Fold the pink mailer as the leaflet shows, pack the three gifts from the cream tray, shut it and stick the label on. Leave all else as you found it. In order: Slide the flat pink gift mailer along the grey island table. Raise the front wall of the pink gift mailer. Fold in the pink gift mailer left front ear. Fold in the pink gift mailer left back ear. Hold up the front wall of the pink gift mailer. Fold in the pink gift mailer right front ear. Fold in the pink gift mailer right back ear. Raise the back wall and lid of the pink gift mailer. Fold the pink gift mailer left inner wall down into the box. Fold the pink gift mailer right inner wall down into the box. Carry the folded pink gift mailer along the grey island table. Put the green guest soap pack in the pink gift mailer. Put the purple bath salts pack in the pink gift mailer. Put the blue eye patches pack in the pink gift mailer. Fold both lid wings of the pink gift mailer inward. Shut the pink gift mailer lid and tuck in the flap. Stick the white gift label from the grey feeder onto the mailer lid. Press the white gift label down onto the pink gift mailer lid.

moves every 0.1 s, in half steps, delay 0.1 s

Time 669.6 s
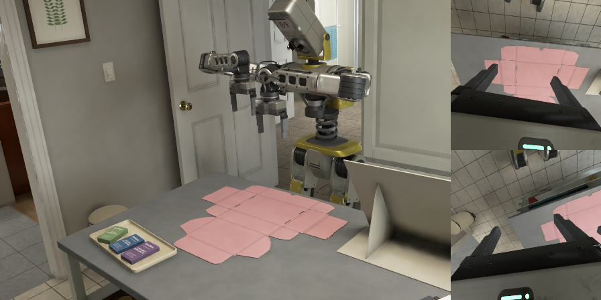C518 R513614699500600500563500422110e479569764 L536622640500600500563500423110e594576602

B501499538
R499500502 B501500531
R499500502 B500500523
L500500500 B500500515
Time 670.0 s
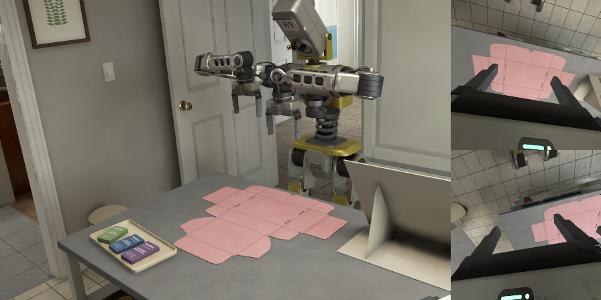C518 R516614690500600500571500430110e475569749 L545622634500600500571500430110e608576603

R501500503 L499498502 B500500508
hold
hold
L500500500
hold
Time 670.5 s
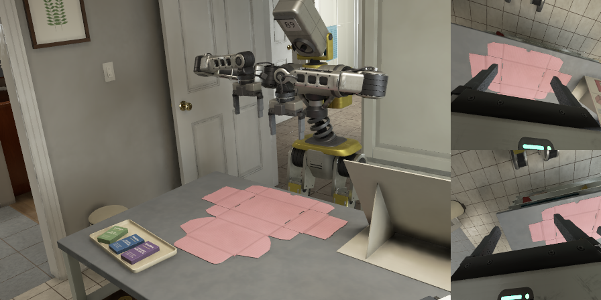C518 R516613689500600500573500431110e474569746 L547622634500600500573500432110e612576603

hold
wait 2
R495502504502498501500
R488506507504496505500
R480512511505494506500
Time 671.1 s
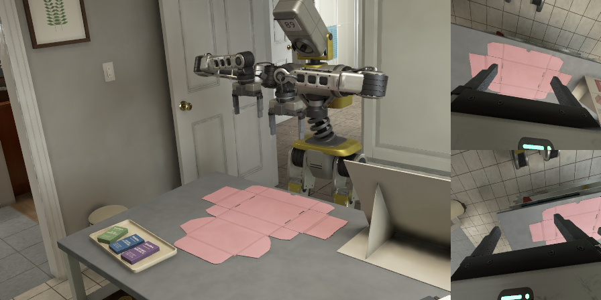C518 R516614689499600501573501432110e474569746 L547622634500600500573500432110e612575603

R474514514507492507500e500498510
R467518521510490510500e501496513
R460520526515488510500e500498514
R460524531519488508500e499500516
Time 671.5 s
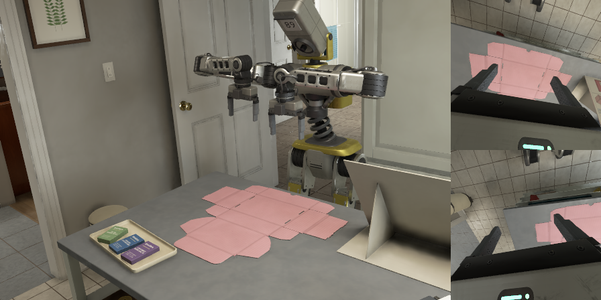C518 R509617693493599507577510437110e474569748 L547622634500600500573500432110e612575603

R465528530517492504500e500502514
R480534523515502496500e498502513
R506538509508520484500e500500507
R535534488499540473500e501498503
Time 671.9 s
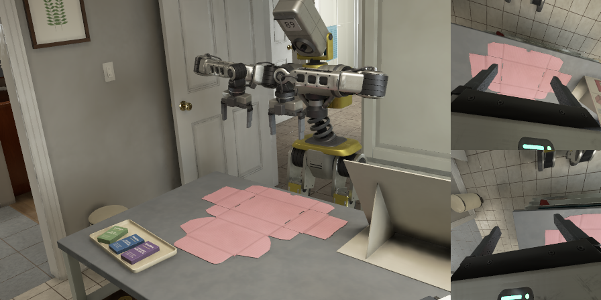C518 R504624698493598519578517440110e473569752 L547622634500600500573500432110e612575603

R552526470494552469500e501498496
R561516457494558467500e500498493
R563508446494566462500e500498493
R560500437495574461500e501500491
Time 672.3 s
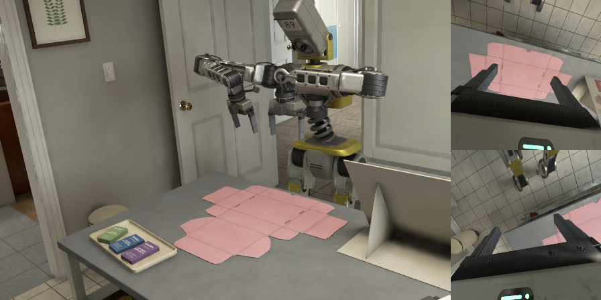C518 R515629691523596512550499414110e474569751 L547622634500600500573500432110e612576603

R556492429499580458500e501498491
R548486419504584455500e501496491
R535480410508590452500e501496491
R519474401510594449500e501498491
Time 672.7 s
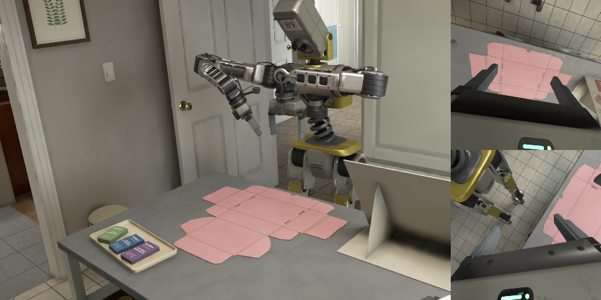C518 R526628675553584490490494401110e474568748 L547622634500600500573500432110e612575603

R501472395514598447500e500498493
R479472389517602444500e501496491
R456472388519606440500e501498491
R436470388519608433500e501500488
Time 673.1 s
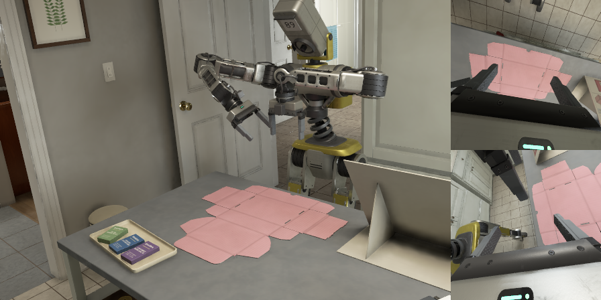C518 R525622652562563453428522435110e474567746 L547622634500600500573500432110e612576603

R422468394520610421500e501502484
R423464404522606411500
R439460420520594403500
R457460435519578401500
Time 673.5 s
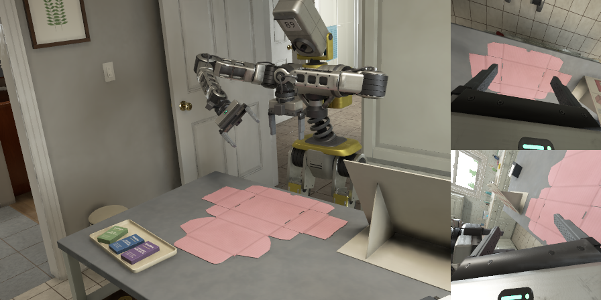C518 R509615630542542419434575504110e475567742 L547622634500600500573500432110e612575603

R470466448518568399500
R476476457520562400500
R478490465523558399500
R479502474524556400500e497524486
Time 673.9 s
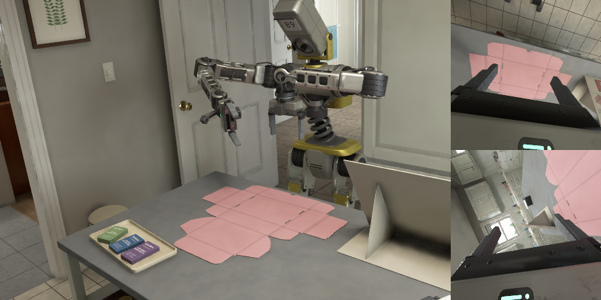C518 R503609619524530408512593534110e474571738 L547622634500600500573500432110e612575603

R482512480526554401500e497528486
R489524488530550402500e498528484
R499532494532548403500e500520486
R508538503535548405500e501520484
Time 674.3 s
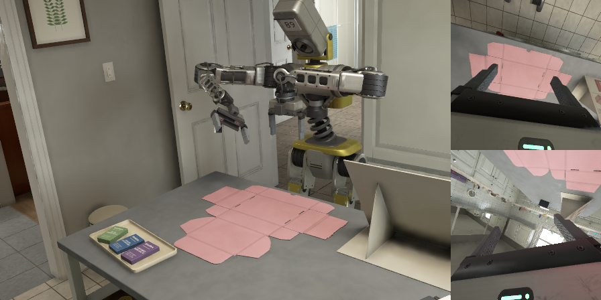C518 R500612616512538408583548530110e474576735 L547622634500600500573500432110e612575603

R516542508539546408500e501522484
R519544515541546414500
R514546526547546423500
R500544539552544441500e501506496
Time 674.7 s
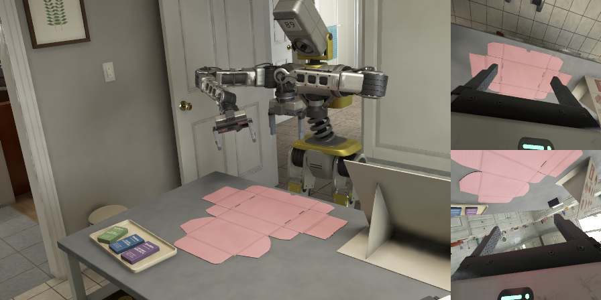C518 R503621618512557419598479499110e474580731 L547622634500600500573500432110e612575603

R482538548550536466500e501506496
R468528554546528485500e501494498
R459518557544524496500e501488503
R461510558540520501500e501488503
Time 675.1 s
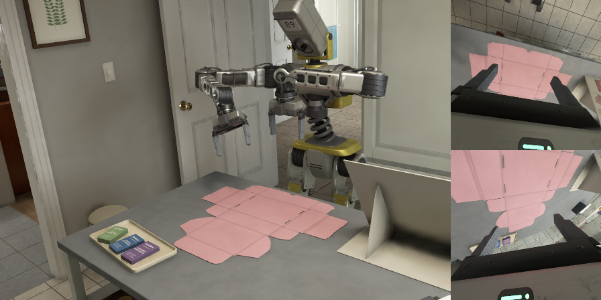C518 R498629629509581441586464463110e474581731 L547622634500600500573500432110e612575603

R463504557538516501500e501488503
R468502558535514502500e501490503
R472498556532512503500e501492503
R477494555530512501500e501492503
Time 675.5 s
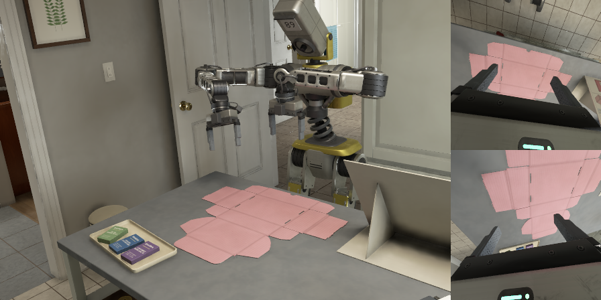C518 R491630642502594465580477445110e475578732 L547622634500600500573500432110e612575603

R482490551529510500500e502488497
R486490546527510499500e502490497
R486490541524508500500e501496498
R490490537519506501500
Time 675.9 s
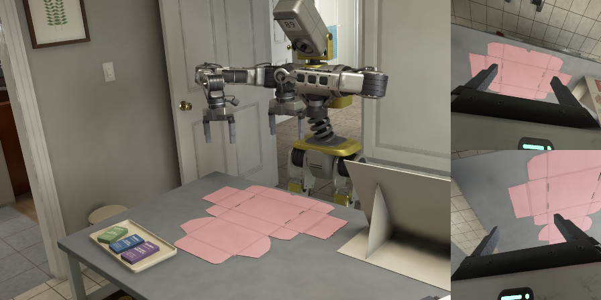C518 R487628652500599485575490435110e475576732 L547622634500600500573500432110e612575603

R492490533517506500500
R494490527514504500500
R495492521512502501500
R497494515508502498500
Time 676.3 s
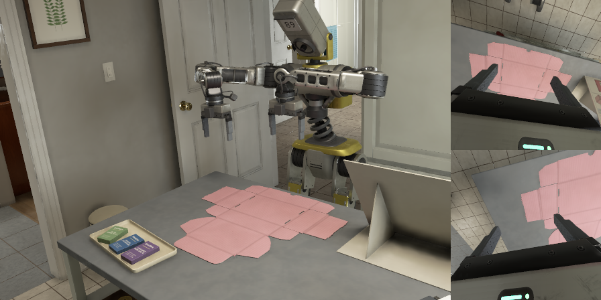C518 R485626659500600497573498432110e475575732 L547622634500600500573500432110e612575603

R498496511506502499500
hold
hold
hold
R489528473496500502460 L524530465500500500460
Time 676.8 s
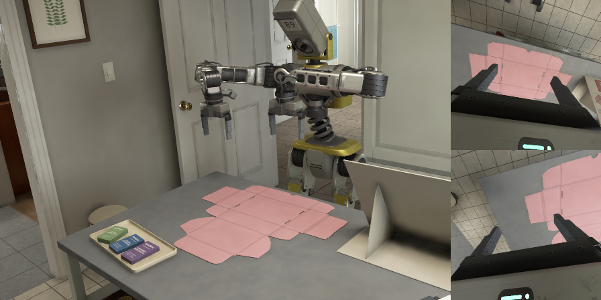C518 R485625661500600500572500431110e475575732 L547622634500600500573500432110e612575603

R479558445492500504460 L548562433500500500460
R478570432491500506460 L559576417500500500460
R477568434490500508460 L556574417500500500460
R475566437488500507460 L556572422500500500460
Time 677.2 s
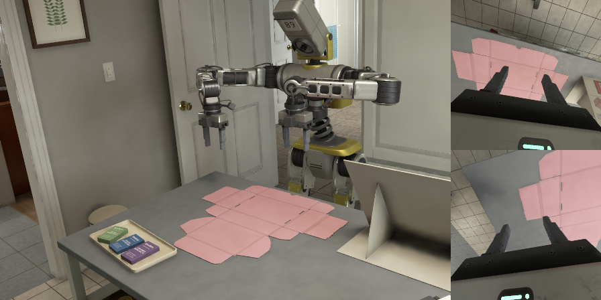C518 R481635652498600496572499431069e476579726 L555633622500600500573500432070e624582601

R475568434489500505461 L556572422500500500460
R476568433489500505500 L557574420e562522508
R476568433490500508500 L557572420e554516510
R475564437490500508500 L554570423
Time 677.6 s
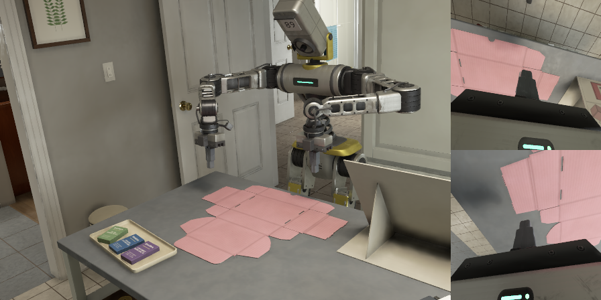C518 R476649638494599489572497431000e480588716 L567649604500600501573500431000e639589602

R477558441489500505500 L550564430
R485538461492500504500 L533540455
R495516482 L513516480
R498504496
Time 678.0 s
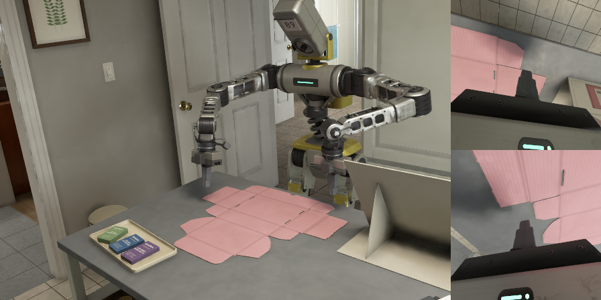C518 R472661626490598483572496431000e487595706 L577662590500600501573500432000e647592604

hold
L500500500500502500500
hold
hold
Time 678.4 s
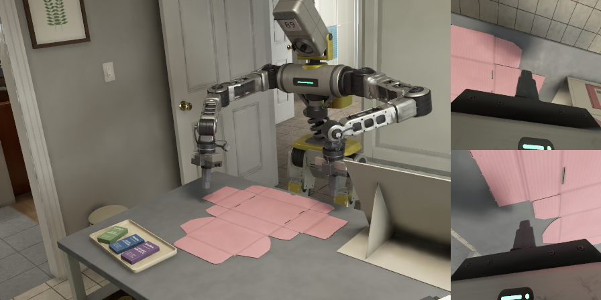C518 R471662626489598483572496431000e487596706 L578662590500600500572500431000e647593604

R501542498 L499544497
R502582497 L502582494
R505578496 L502578494
R502546497 L501548498
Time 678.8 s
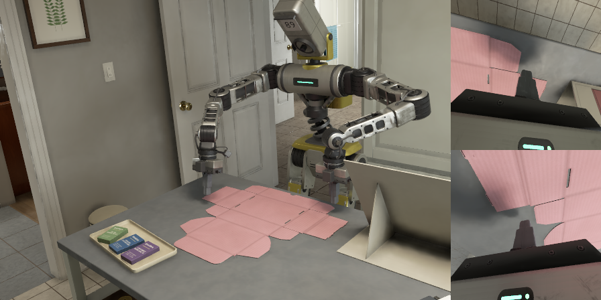C518 R471670626490598483572496431000e490601704 L578671589500600500572500431000e646596604

R502528501e508510496 L500528500
R500522500e507506497 L500522500
R500514500e504504498
hold
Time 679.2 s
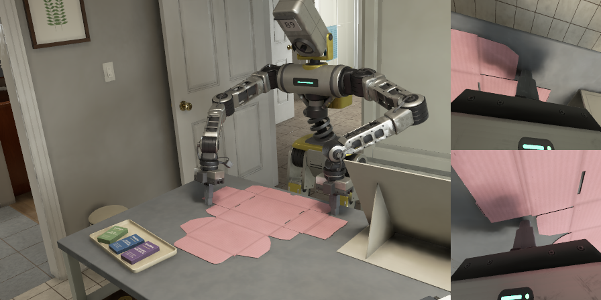C518 R472678625489598483572496431000e492604703 L578678589500600500572500431000e644599603

hold
R510508500 L490506500
R518504502499500497500 L480504501
R522504507501500496500 L470502509
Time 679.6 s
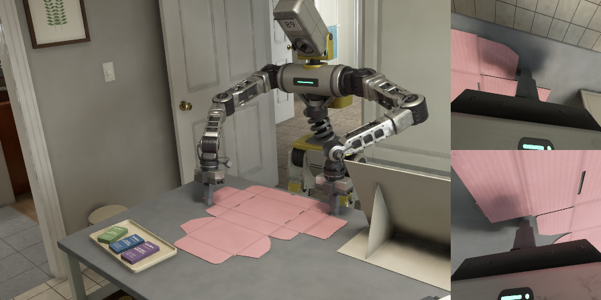C518 R472678625489598482572496431000e492604703 L578678589501600500572500431000e644599603

R513502516505500496500 L470500519e479496495
R499504533511500495500 L475500536
R487504547513498492500 L472502551
R484504552514498490500 L470502562
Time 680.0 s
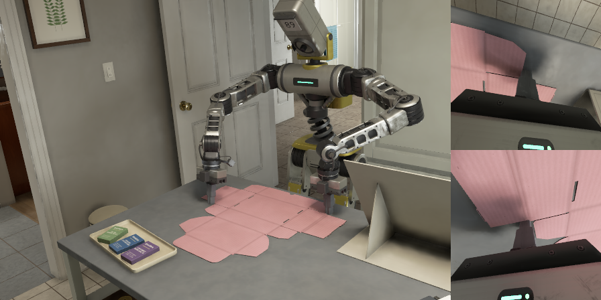C518 R474678629491599486572497431000e489603705 L573678592501600500573499431000e640598603

R481504553514498490500 L471502565502500501500
R482504551513498492500 L472502563
R482504551513498492500 L472502563502500504500
R482504551510500492500 L472502563
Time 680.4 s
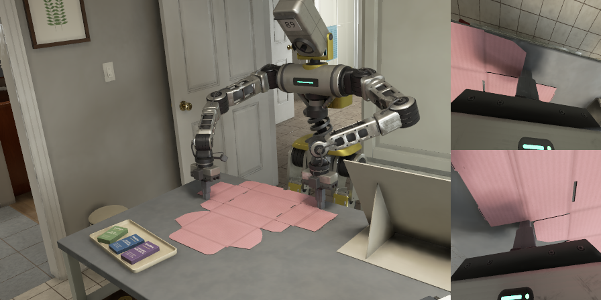C518 R469678640496600495573499432000e485603711 L569678604501600499573498432000e636600602

R483504549506500495500 L472502559503500502500
R485504543e478492536 L475502555
R485504543502498497500 L476502556e470502499
R485504543 L475502555501500503500
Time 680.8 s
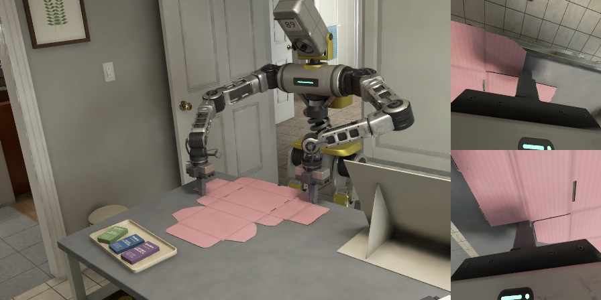C518 R465678650499600499573500432000e481602718 L564678614501600499574499432000e631602602

R486502539 L478502550
R484502523 L491500535
R484496509 L505494518503500502500
R486474503500500500500 L511472502
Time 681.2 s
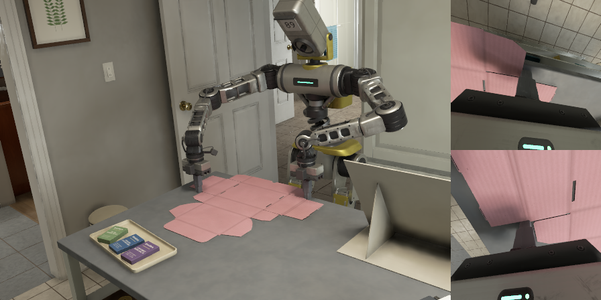C518 R461678658500600500574500432000e478601724 L561678623501600499574499432000e627602602

R490452500 L508454498
R496460499 L504462501
R498482499 L502484501
hold
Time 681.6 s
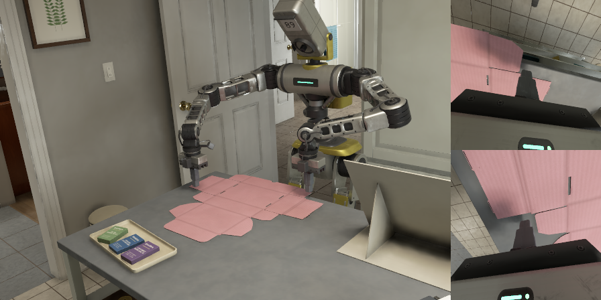C518 R459671658500600500574500432000e477598726 L563671624500600500574500433000e630599602

L498500499
hold
hold
R538496509500472510540 L466500496500530500540
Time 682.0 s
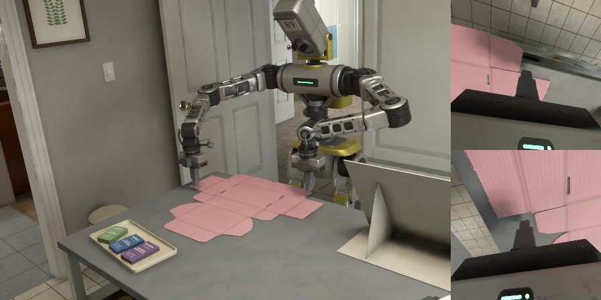C518 R459671658500600500574500432000e477598725 L563671624500600500574500433000e630599601

R577490518499442519540e484474538 L433500496500560500540
R595486524499428523540 L414500495500574500540
R603484526499422526540 L408500493500580500540
R609484525500418529540 L405500494500584500540e411496517
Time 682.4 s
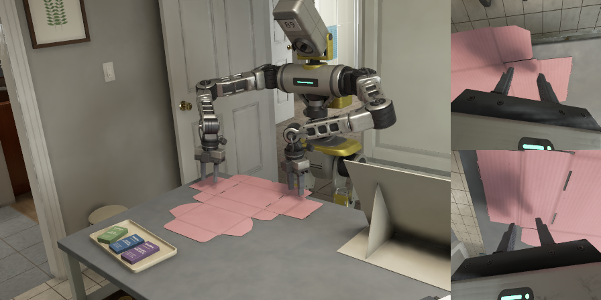C518 R475668662486599496594512468054e474594731 L549671623500600500538500408063e618599602

R611482525499418526521 L405498494499584502512e412494523
R612482523499418526500 L404498492499584502500e415500529
R614482522499418526500 L404500492499584502500e415504536
R611486522501420527500 L408504493499582502500e419504541
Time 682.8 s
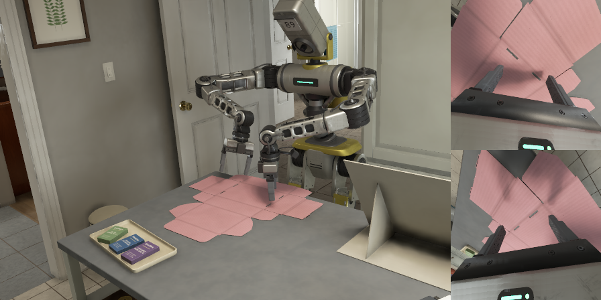C518 R499664667472594481590533528090e474590732 L528671621501600500476500403090e599599607

R608492523501420527500 L415506493499580502500e424504545
R585526521499440519500 L438516494500558500500
R551570518500474507500 L468530497499526502500
R519584508e515556478 L491538499
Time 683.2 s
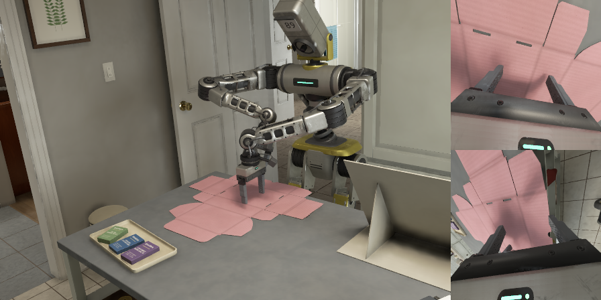C518 R520667672469589466560546566090e477590723 L512673620501600500433501425090e583600616

R497564493e511534488 L499534497
R487534487 L500522500
R482512483 L500514500500500500500
R484486484
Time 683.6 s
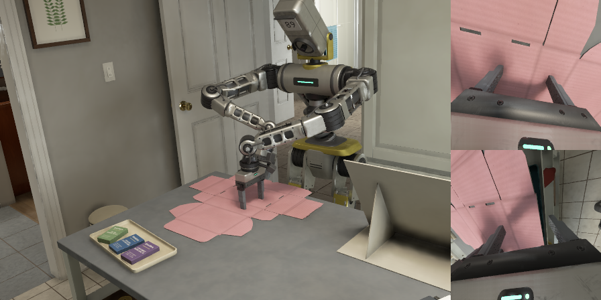C518 R519679670469589466560546566090e479598720 L512678620500600500433500426090e581603618

R487462487
R488452489506500495500
R484454484513500487500
R478460475522500481500
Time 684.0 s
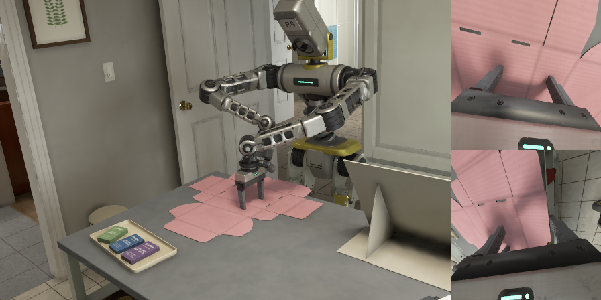C518 R517671668472591470561541568091e478593721 L511678620500600500433500426090e581603618

R474466468527500475500
R473470462526502472500
R469474460525502474500
R468480459522502479500
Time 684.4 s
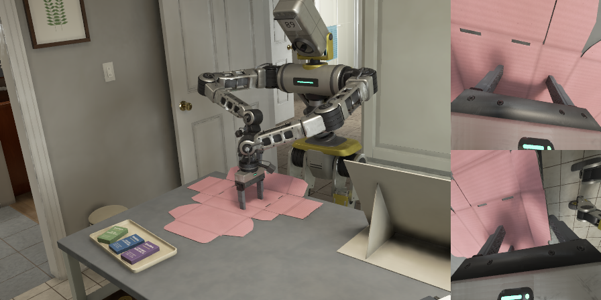C518 R512665663490599490566514574091e477585723 L511678620500600500433500426089e581603618

R466490458515502486500
R463504458508500491500e510508478
R462518457502500497500e511512476
R462528460e510514478
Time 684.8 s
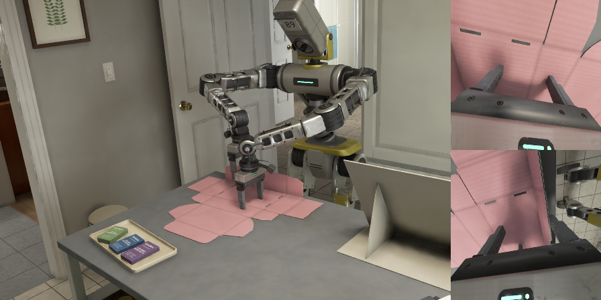C518 R505663655500600501567499575091e479586719 L511678620500600500433500426089e581603618

R467530463
R475526473
R486518485499502502460
R507512512499502502460
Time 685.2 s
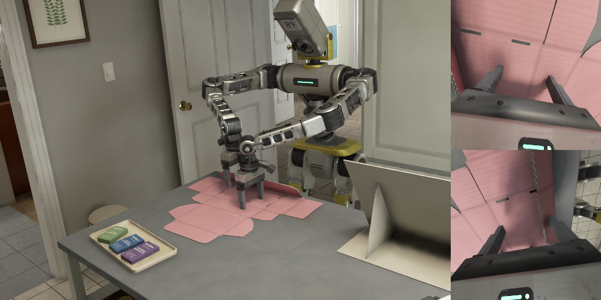C518 R499668648501600501567499574090e481589714 L511678620500600500433500426089e581603618

R528504541498500503463
R542502560
R550504568499500502480
R541502557e486490527
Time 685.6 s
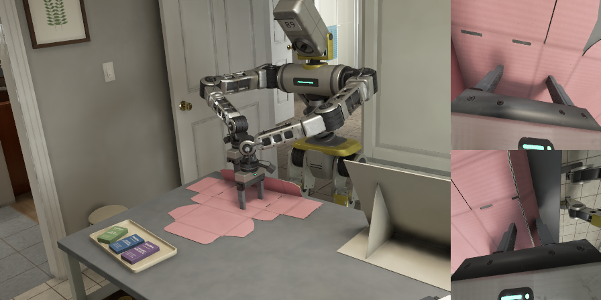C518 R507668658500600500567500574026e479589718 L511678620500600500433500426089e581603618

R525502538501500498480e492492516
R511504522
R505504513503502499500
R500504510
